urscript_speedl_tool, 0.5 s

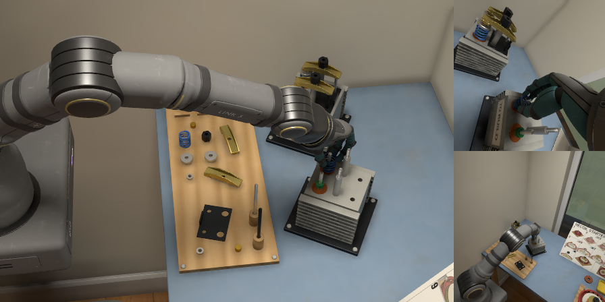R 181 950 779, 3 100 -2, 83 -1 55, 18, tips 13 24 105, 20 55 106, 5 54 105. Base. Camera 1071, 0 77 64, 100 0 0

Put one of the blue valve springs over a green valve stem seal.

speedl(in_tool([0.001, -0.001, 0.000, 0.00, 0.00, 0.00]), a=5)
rq_move(246)
set_thumb([0.000, 0.000, 0.000])
set_index([-0.001, -0.003, -0.001])
set_middle([0.000, -0.002, 0.000])
set_base([0.000, 0.000, 0.000])
